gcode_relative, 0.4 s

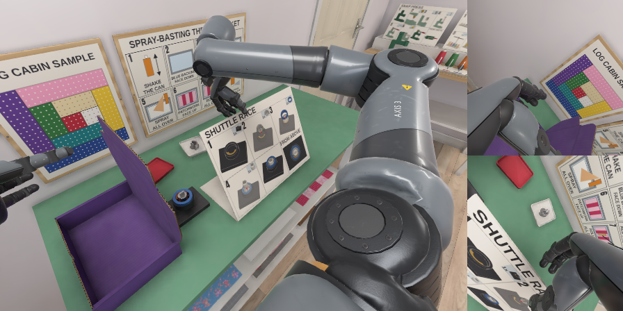R 524 -466 268, -44 -43 -79, 87 1 -49, 45, tips 17 16 123, 26 77 125, 6 77 124, -15 78 121. L 531 -6 350, 53 -78 -32, -66 -62 43, 96, tips 17 13 122, 29 -106 123, 6 -107 125, -18 -107 121. Base. Camera 111 -58 604, 54 -52 -66, -69 -72 0

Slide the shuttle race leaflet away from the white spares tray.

T1 G91 G1 X-14.2 Y-12.6 Z-23.9 A0.0 B0.0 C0.0 S44.9
